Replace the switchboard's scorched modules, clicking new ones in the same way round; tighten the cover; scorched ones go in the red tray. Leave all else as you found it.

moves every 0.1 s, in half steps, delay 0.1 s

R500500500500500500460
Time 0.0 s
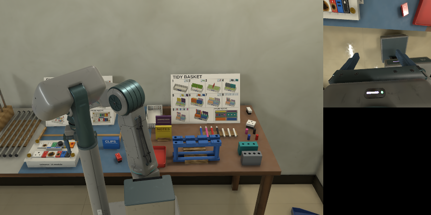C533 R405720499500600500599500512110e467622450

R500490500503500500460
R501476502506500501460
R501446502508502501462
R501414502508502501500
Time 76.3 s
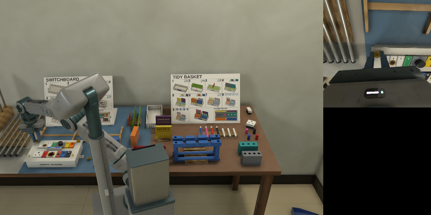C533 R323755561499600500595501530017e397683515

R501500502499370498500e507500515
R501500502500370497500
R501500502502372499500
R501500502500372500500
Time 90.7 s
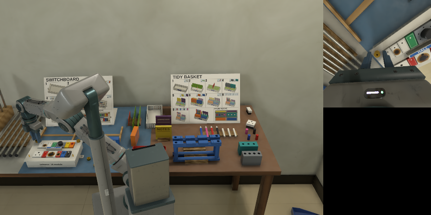C533 R323754561500600499569500428032e394685510

R500502500500630500500
R499502498500614500468
R500500500500530500500
R503500500500438500500
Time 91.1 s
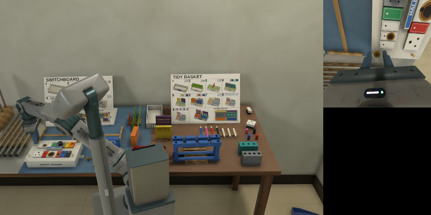C533 R323754561500600500510500401019e393686508

R503500500500382500500e509492511
R501500502500370500500
R501500502502368499500
R501500502500368500500
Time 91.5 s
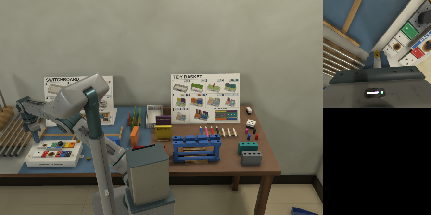C533 R323754561500600500581500442018e394685510

R501500502500370500500
R501500502500370500500
R501500502500370500500
R501500502500370500500
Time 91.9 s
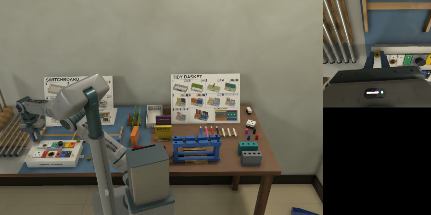C533 R323754561499600500596501527018e397683515

R501500502502370499500
R501500502502370499500
R501500502502370499500
R501500502502370499500
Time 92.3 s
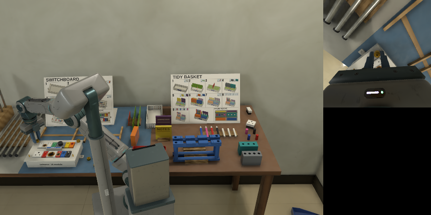C533 R323754561499600499539501592018e400683519

R501500502502370499500
R501500502502372499500
R501500502502372499500
R501500502500370500500
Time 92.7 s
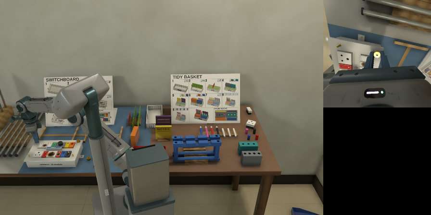C533 R323754561500600500453500588018e402683523

R503500503500370500500
R503500503500370500500
R503500503502370499500
R503500503502370499500
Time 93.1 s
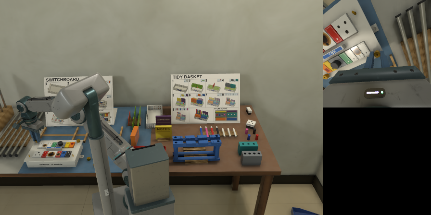C533 R323754561500600499402500518018e404684528

R503500503500370500500
R503500503500378500500
R503500503502420499500
hold
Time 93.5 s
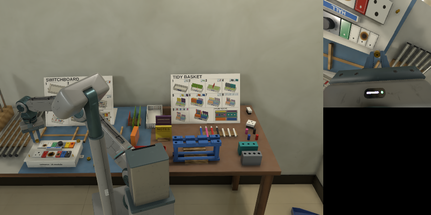C533 R323754561499600499418499443018e406686532

R503500503500494500500
hold
hold
hold
R503498503502552499514
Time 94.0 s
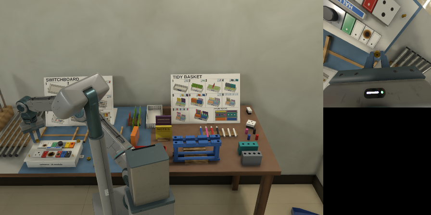C533 R323754561499600499420499441018e406686532

R503496503502602499500
R501496502500630500500e489488470
R500498497500630500500
R500498497500630500500
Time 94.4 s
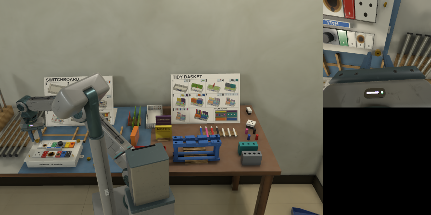C533 R323753561500600500400500503032e404684527

R500498500501630502500
R500500500501630502500
R499500498500630500500
R500500500500630500500
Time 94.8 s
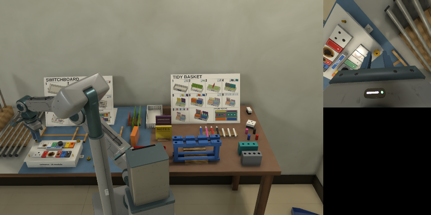C533 R323753561500600500440500580032e402683523

R500498500498630501500
R502498499498630501500
R502500499500630500500
R499500498500628500500
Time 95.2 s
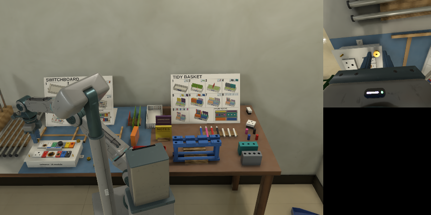C533 R323753561499600499525501597032e400683519

R499500498500628500500
R500498500500630500500
R502500499500630500500
R500500500500630500500
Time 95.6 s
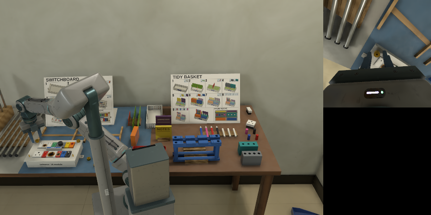C533 R323753561500600500591500542032e397683515

R500502500500630500500
R500502500501630502500
R502502499501630502500
R502502499500630503500e484506474
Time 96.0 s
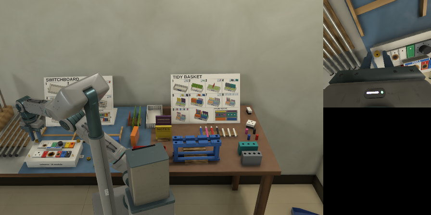C533 R323753561500600500589500455032e395684511

R500504500498630501500
R499502498500628500500
R500500500500612500468
R500500500500530500500
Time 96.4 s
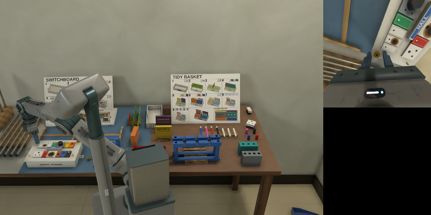C533 R323754561500600500521500402031e392686507

R500500500500440500500
R500500500500382500500
R501500502500370500500
R501500502500370500500
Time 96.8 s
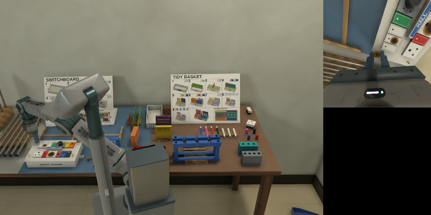C533 R323754561500600500558500418018e394685510

R501500502500370500500
R501500502502370499500
R501500502502370499500
R501500502500370500500
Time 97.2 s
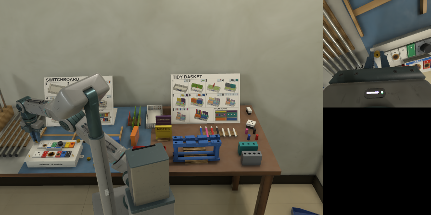C533 R323754561500600500600500494018e397683514

R501500502499370498500
R501500502500370500500
R501500502500370500500
R503500500502370499500
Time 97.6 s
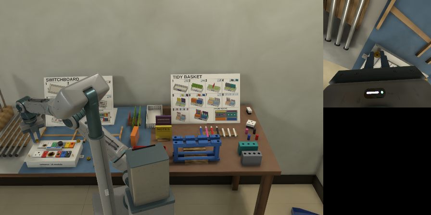C533 R323754561499600500567501574018e399683518

R503500500502370499500
R501500502502372499500
R503500503500372497500
R503500503500370497500e507504515
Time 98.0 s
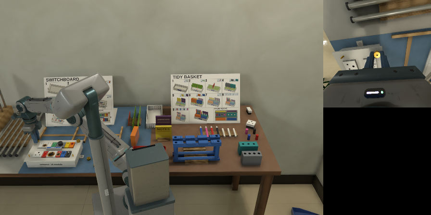C533 R323754561499600500484500599018e402683523

R503500503500370500500
R503498503500370500500
R503496503500370500500
R503494503502370499500
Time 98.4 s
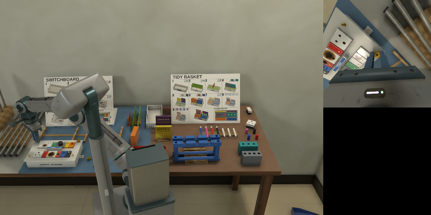C533 R323754561500600499413500549017e403684526

R503494503502370499500
R503494503502370499500
R503496503500380500500
R503496503500420500500
